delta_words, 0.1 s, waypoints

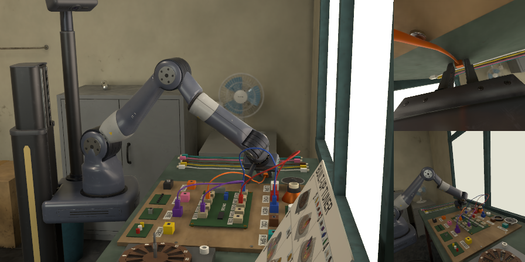R 224 522 1664, 25 64 73, -95 0 33, 24. Base. Camera 1317, 0 22 98, 100 2 0

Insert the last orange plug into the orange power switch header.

R down 1 tipnear 1 cw 1 close 24 B500500500
